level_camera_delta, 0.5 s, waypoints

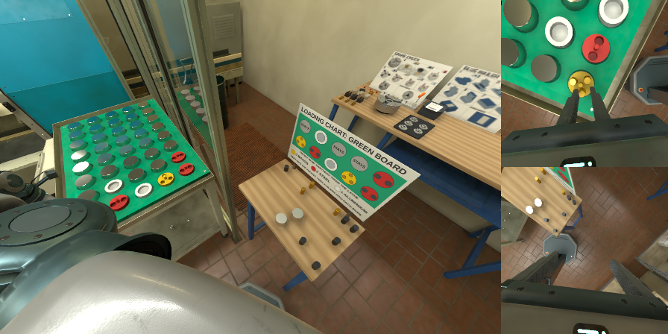R 445 279 26, 0 100 0, 91 0 -42, 128. L -699 668 311, 5 99 13, 93 0 -36, 28. Base. Head 25 50. Camera 764, 0 77 64, 100 0 0

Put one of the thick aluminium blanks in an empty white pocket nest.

R501500501 L692484541497522501536 B500500500
